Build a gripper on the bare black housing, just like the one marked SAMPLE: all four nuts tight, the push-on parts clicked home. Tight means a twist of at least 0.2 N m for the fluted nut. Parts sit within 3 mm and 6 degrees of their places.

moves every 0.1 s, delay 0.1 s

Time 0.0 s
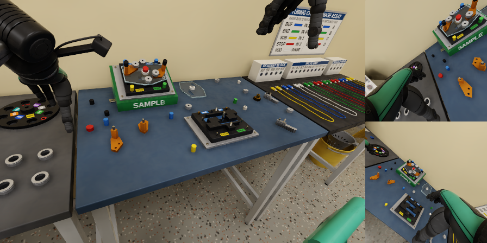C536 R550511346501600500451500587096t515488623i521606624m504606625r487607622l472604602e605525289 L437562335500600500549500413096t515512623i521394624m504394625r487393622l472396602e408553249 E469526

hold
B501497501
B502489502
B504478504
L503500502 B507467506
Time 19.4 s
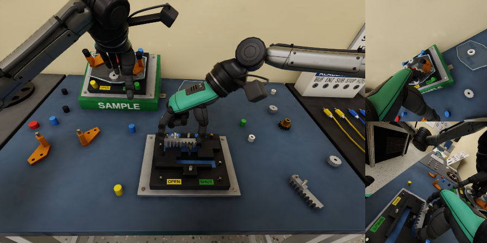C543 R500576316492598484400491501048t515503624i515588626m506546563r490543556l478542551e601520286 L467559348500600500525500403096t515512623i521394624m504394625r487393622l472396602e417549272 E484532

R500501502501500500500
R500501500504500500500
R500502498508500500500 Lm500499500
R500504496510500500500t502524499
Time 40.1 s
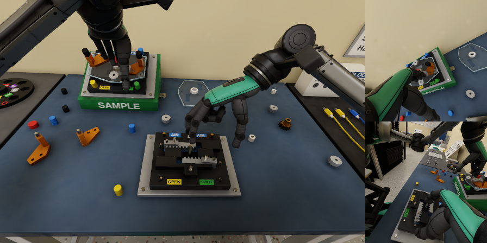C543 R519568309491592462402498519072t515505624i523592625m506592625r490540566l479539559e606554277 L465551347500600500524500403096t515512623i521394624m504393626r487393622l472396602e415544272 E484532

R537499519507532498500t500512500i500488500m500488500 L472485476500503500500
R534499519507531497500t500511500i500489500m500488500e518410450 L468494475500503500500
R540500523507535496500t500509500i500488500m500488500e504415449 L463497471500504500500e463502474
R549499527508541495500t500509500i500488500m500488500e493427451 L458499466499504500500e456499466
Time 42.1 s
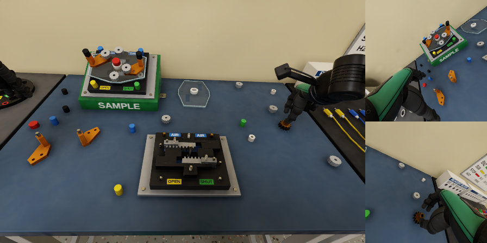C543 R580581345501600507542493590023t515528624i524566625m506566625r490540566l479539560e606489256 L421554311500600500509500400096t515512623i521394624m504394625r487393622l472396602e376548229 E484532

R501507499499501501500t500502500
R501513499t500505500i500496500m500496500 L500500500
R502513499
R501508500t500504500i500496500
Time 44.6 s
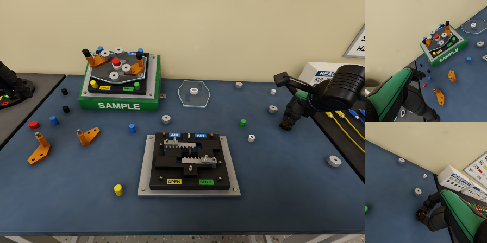C543 R581586344500600506543495590008t515536624i524559625m506560625r490542557l478541552e621524251 L421554311500600500509500400096t515512623i521394624m504394625r487393622l472396602e376548229 E484532

hold
Re501509500
hold
R500500500e502509499
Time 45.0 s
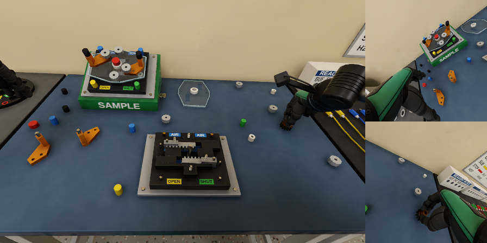C543 R581586344501600506543495590008t515536624i524559625m506559625r490542556l478542551e622527251 L421554311500600500509500400096t515512623i521394624m504394625r487393622l472396602e376548229 E484532

R501501499500501500500e501509500
Re501509500
R500501500
Re500507499 Le500499500
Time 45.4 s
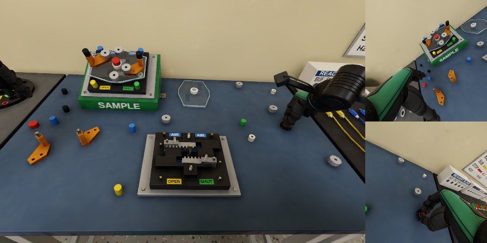C543 R581586344501600506544494590008t515536624i524559625m506559625r490542556l478542551e622530250 L421554311500600500509500400096t515512623i521394624m504394625r487393622l472396602e376548229 E484532

hold
R500501500500500501500t500510498m500495498r500501500e500508499 Le500498500
Rt500511497e499507499
Rt500509498e500508499 Le500500500
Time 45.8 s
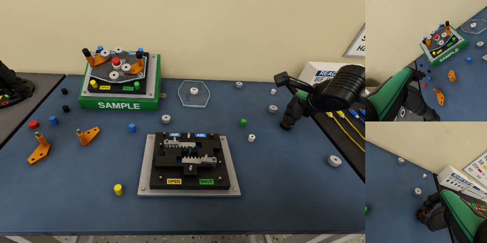C543 R581586344501600506544494590008t515536624i524559625m506559625r490543556l478542551e622533250 L421554311500600500509500400096t515512623i521394624m504394625r487393622l472396602e376548229 E484532

R499502499t500510497i499495499
Rt501511496m500494497e500508500 Le500500499
R499499499t501512496i499494498m500493497
R498491499
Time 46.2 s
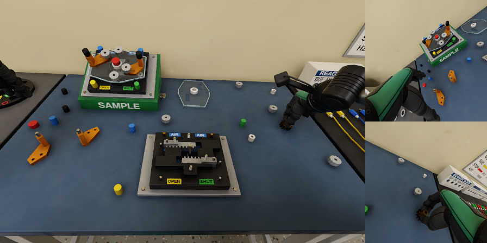C543 R581586344501600506544494590007t515537624i524559625m506560625r490543556l478542551e622536250 L421554311500600500509500400096t515512623i521394624m504394625r487393622l472396602e376548229 E484532

R494482497499501500500
R483469492500503500500
R470463486500506500500
R459464482500508500500
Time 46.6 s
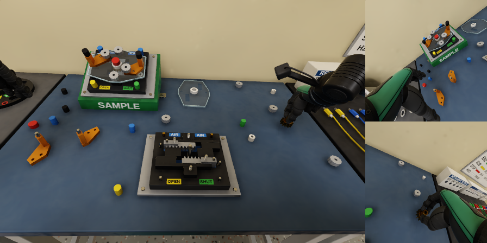C543 R578579343501600506545495589007t515536624i524559625m506560625r490543556l478542551e622535251 L421554311500600500509500400096t515512623i521394624m504394625r487393622l472396602e376548228 E484532

R453470479500509499500
R449475477500510499500e482472540 Le500499500
R448478476500511500500e476465542
R448480476500511500500e468459543
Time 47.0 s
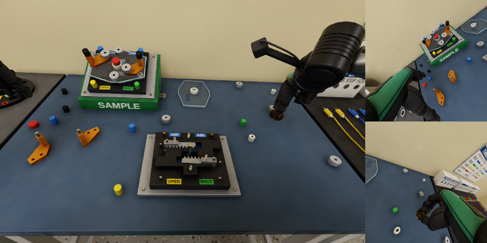C543 R560567335502600506556494583007t515536624i524559625m506560625r490543556l478542551e617528264 L421554311500600500509500400096t515512623i521394624m504394625r487393622l472396602e376548229 E484532

R446484475499511499500
R445486475499511499500
R444488475499510500500e446455535
R444491475499510500500e440448525
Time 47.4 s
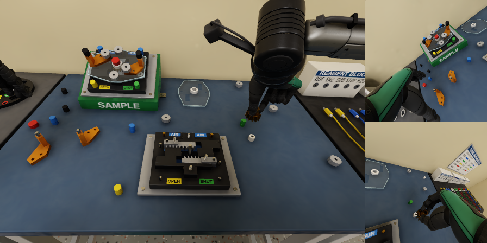C543 R539560325504600506568493573007t515536624i524558625m506560625r490543556l478542551e603512282 L421553311500600500509500400096t515512623i521394624m504394625r487393622l472396602e376548229 E484532

R445493474500511500500e434446515
R446499474500511500500e430450506
R450504477500510500500e433460500
R462512482499508501500e447479501
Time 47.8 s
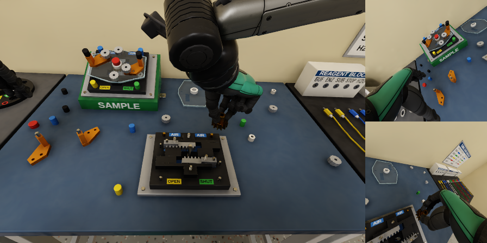C543 R517558315506600506578492562007t515536624i524558625m506560625r490543556l478542551e577492289 L421554311500600500509500400096t515512623i521394624m504394625r487393622l472396602e376548229 E484532

R475518488499506501500
R488518495
R496514499
R500507500
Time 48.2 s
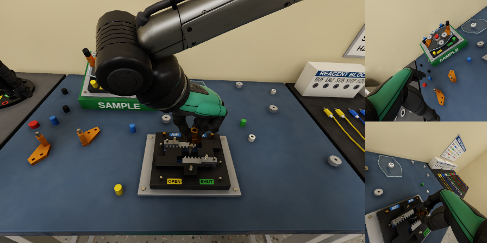C543 R506565309506600505583492555007t515536624i524558625m506560625r490543556l478542551e560487291 L421554311500600500509500400096t515512623i521394624m504394625r487393622l472396602e376548228 E484532

hold
hold
hold
R499501500497489496500
